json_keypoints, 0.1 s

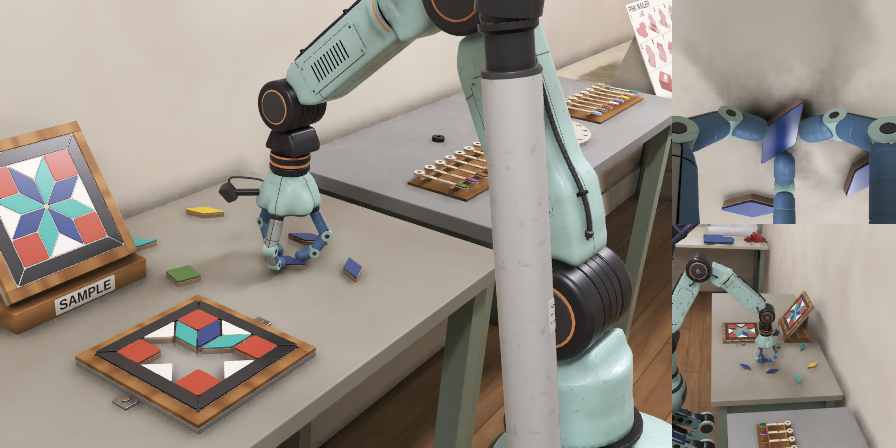R 415 -29 6, 1 0 -100, 27 -96 0, 28, tips 0 -23 132, 18 11 132, -19 11 132. Base. Camera -327 895 597, 53 -75 -40, -80 -59 5
{"arm": {"points": [413.8, -29.7, 126.2, 408.6, -6.1, 6.3, 421.8, -52.3, 6.2], "thumb": [0.0, -23.1, 132.4], "index": [18.3, 10.8, 132.4], "middle": [-18.6, 11.2, 132.2]}, "base": [0.0, 0.0, 0.000]}

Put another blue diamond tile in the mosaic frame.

{"arm": {"points": [413.8, -29.6, 126.1, 410.7, -13.5, 6.1, 419.6, -44.8, 6.1], "thumb": [0.0, -19.9, 131.5], "index": [17.0, 9.7, 131.4], "middle": [-16.8, 9.4, 131.6]}}
